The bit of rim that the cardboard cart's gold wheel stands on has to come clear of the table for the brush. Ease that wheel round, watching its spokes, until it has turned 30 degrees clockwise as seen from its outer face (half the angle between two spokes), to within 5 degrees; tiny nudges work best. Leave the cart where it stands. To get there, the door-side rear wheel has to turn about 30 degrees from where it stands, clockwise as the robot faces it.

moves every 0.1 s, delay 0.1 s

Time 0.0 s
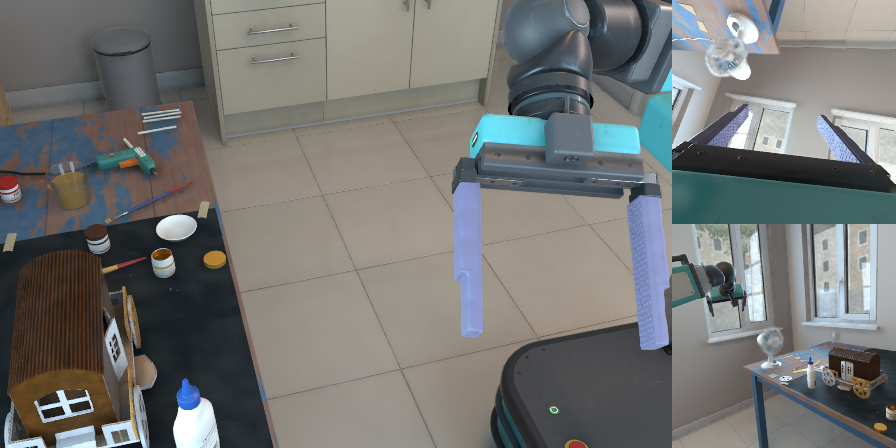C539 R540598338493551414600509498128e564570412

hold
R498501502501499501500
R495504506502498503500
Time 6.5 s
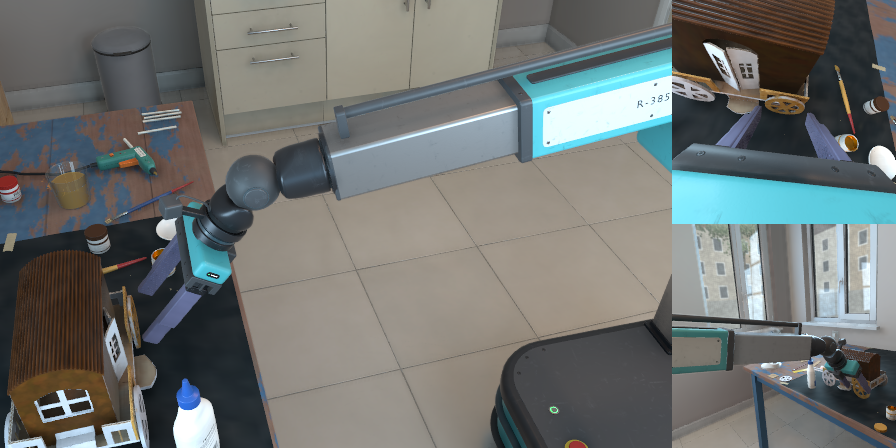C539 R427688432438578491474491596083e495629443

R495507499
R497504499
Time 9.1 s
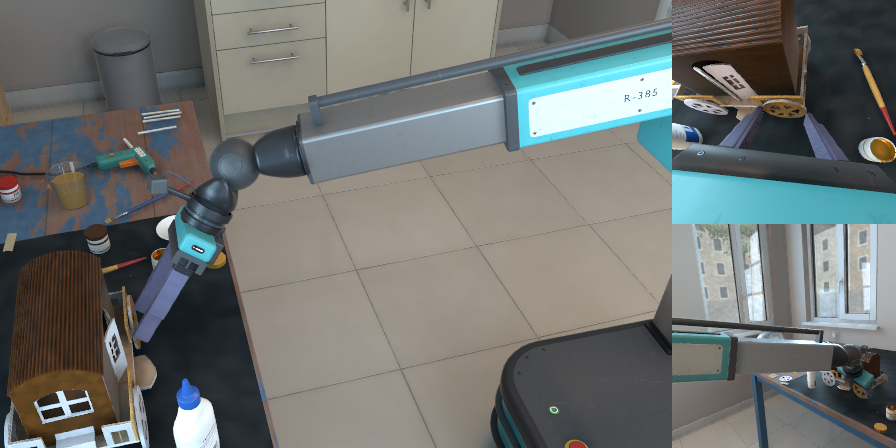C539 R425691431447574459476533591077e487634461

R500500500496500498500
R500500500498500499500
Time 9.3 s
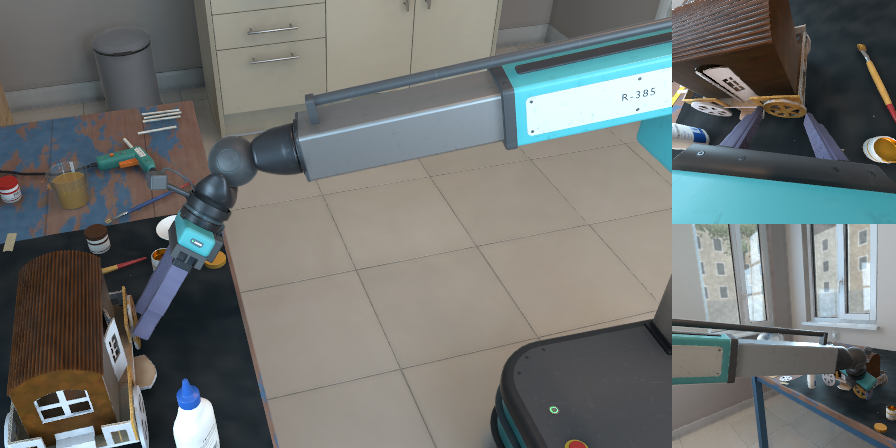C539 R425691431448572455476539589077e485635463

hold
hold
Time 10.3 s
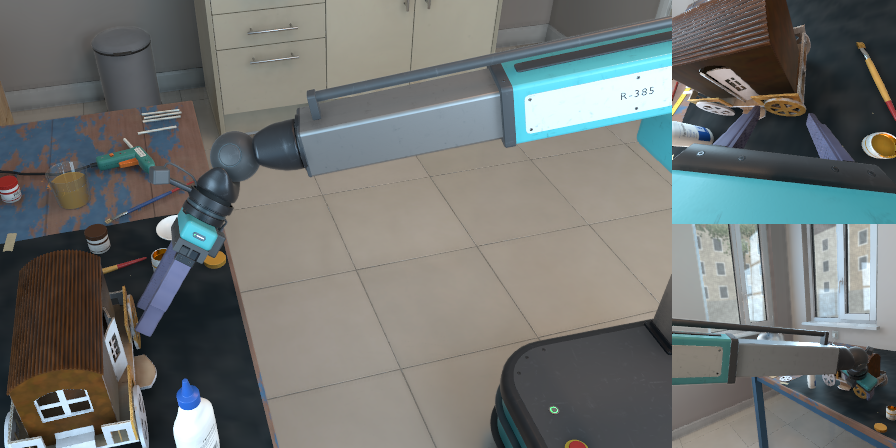C539 R426689432449572453477541588087e487634466

R516478515
R517477516
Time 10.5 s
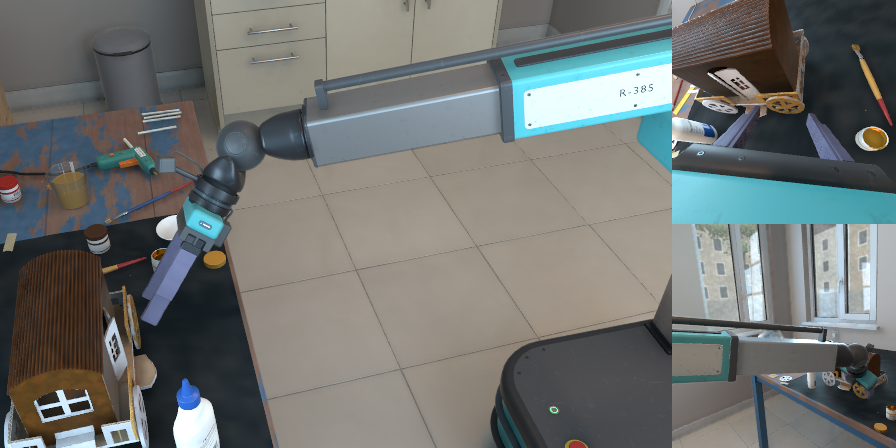C539 R429685434449572453477541588087e490630468

R515477515
R512482511
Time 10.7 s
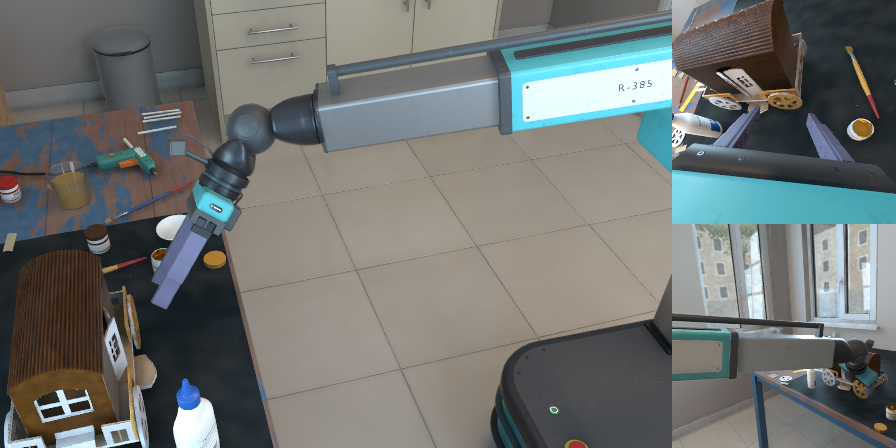C539 R433680438449572453477541588087e493626471

R508489507
hold
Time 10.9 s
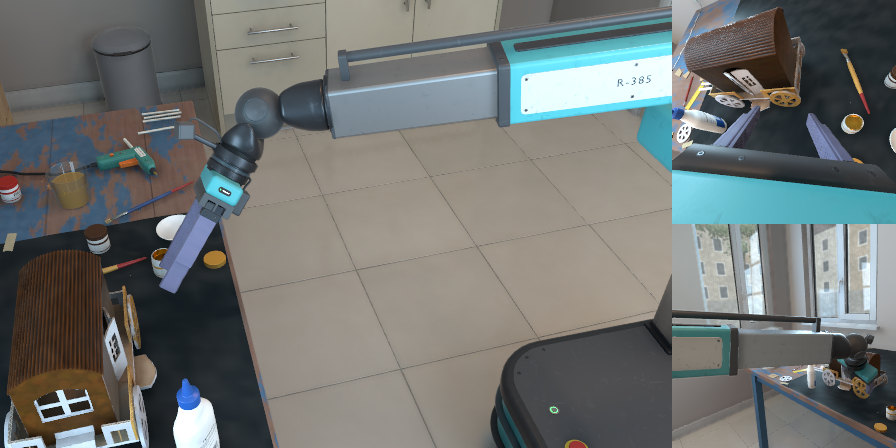C539 R436676440449572453477541588087e496622473

R500499501
hold
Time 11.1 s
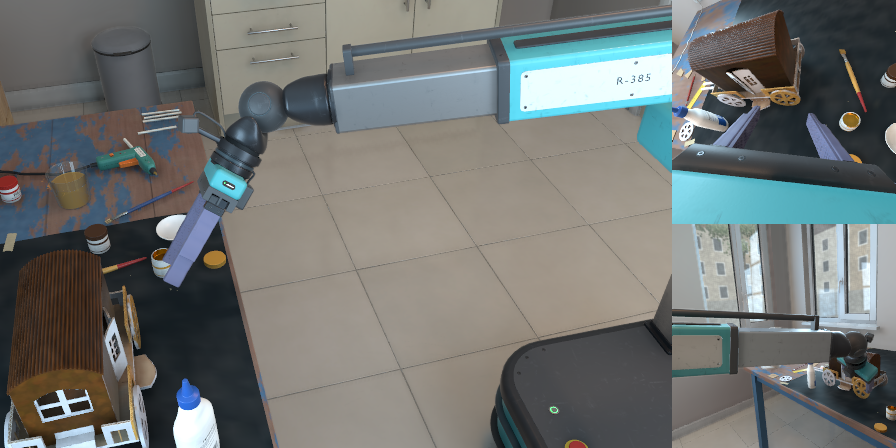C539 R437675441449572453477541588087e497621473

hold
hold
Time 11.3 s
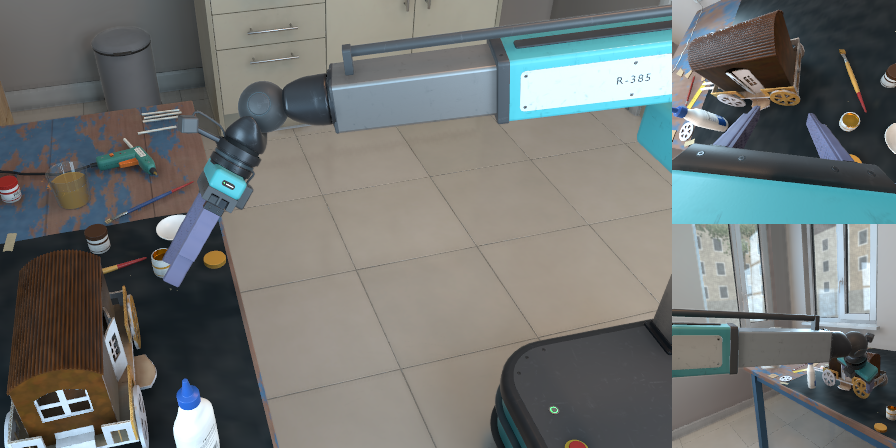C539 R437675441449572453477541588087e497621473

hold
hold
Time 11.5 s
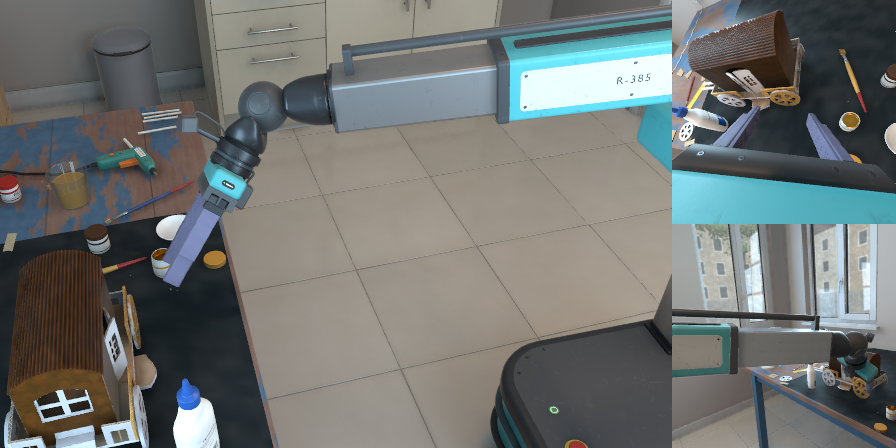C539 R437675441449572453477541588087e497621473

hold
hold
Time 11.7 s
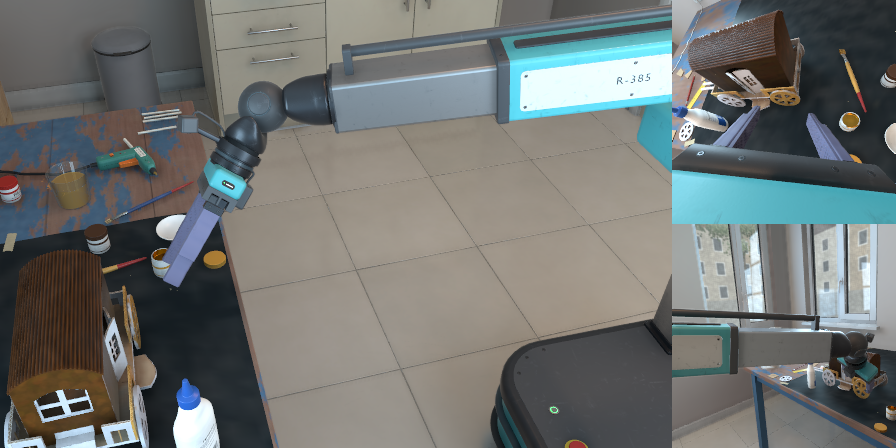C539 R437675441449572453477541588087e497621473

hold
hold
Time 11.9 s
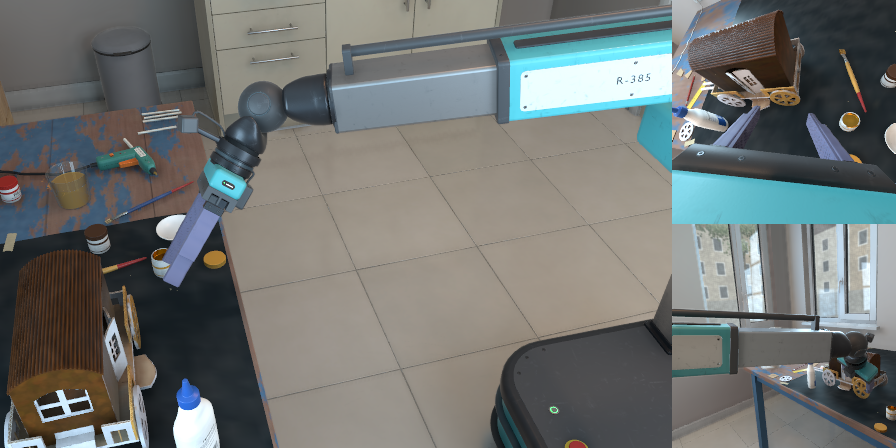C539 R437675441449572453477541588087e497621473

done
